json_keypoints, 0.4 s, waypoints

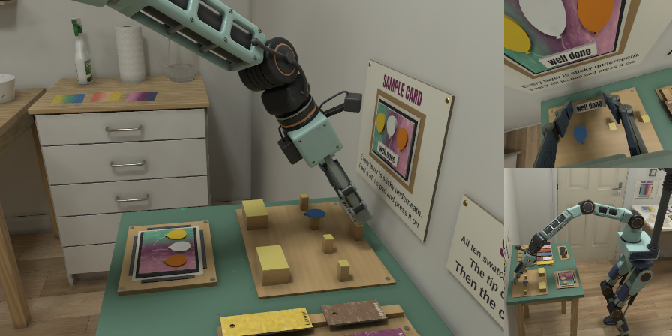R 821 155 74, 54 3 -84, 4 -100 -1, 72. Camera 564 -470 428, 12 90 -41, 99 -13 1
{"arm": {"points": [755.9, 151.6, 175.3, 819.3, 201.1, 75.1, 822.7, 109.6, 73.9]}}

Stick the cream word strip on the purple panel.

{"arm": {"points": [600.3, 148.0, 177.9, 662.8, 196.0, 76.8, 666.2, 105.9, 76.4]}}
